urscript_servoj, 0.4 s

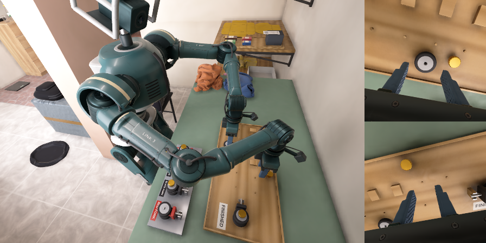R joints 72 21 -75 66 -108 91 -139, 565 -133 94, -1 -1 -100, 4 -100 1, 37. L joints 85 17 -104 93 -96 75 -101, 432 25 66, 0 1 -100, 3 -100 -1, 61. Torso joints 414. Base. Camera 423 -552 703, -27 68 -68, 95 30 -7
servoj([1.2628, 0.3642, -1.3120, 1.1519, -1.8896, 1.5966, -2.4323]) # right
rq_move(170) # right
servoj([1.4798, 0.2951, -1.8235, 1.6210, -1.6729, 1.3040, -1.7574]) # left
rq_move(114) # left
set_torso([0.414])
set_base([0.000, 0.000, 0.0000])

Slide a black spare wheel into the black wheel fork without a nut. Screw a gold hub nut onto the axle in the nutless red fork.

servoj([1.2949, 0.1007, -1.3357, 0.6736, -1.9011, 1.4861, -2.6803]) # right
servoj([1.4804, 0.2942, -1.8234, 1.6217, -1.6732, 1.3045, -1.7556]) # left
set_base([0.000, 0.000, 0.0001])
